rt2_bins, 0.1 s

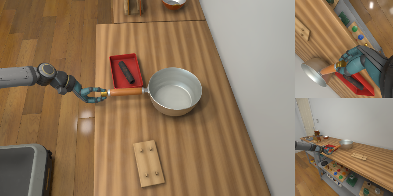R 659 7 74, 100 0 0, 0 -9 -100, 18, tips 12 22 105, 20 51 106, 5 55 105. Base. Camera 731 -594 868, 9 58 -81, 99 -11 4

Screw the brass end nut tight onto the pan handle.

0 128 128 128 128 128 128 243 128 128 128 128 128 128 128 128 128 128 128 128
